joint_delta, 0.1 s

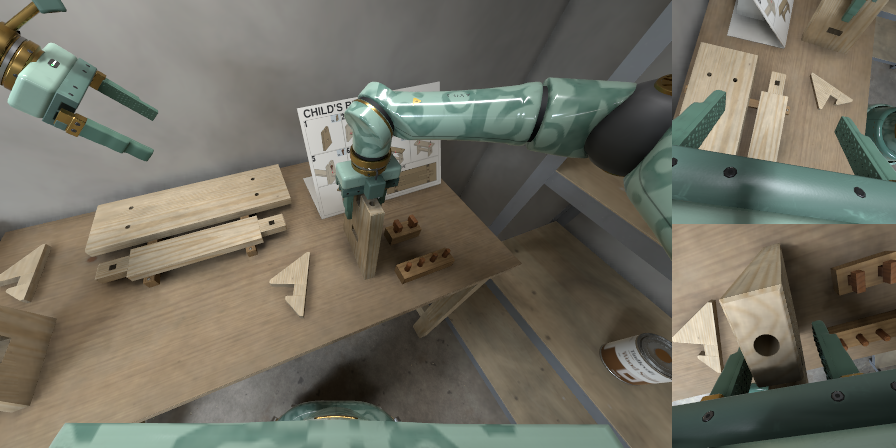R joints 103 18 -103 88 -114 93 -156, 509 -57 928, 0 0 -100, 29 -96 0, 55. L joints 93 69 -65 97 -95 96 -68, 513 304 1113, 22 -57 -79, -93 -36 -1, 110. Torso joints 301. Base. Head 0 52. Camera 156 0 1329, 61 0 -79, 0 -100 0

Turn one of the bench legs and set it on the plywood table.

R493500498500496493505500 B500500500
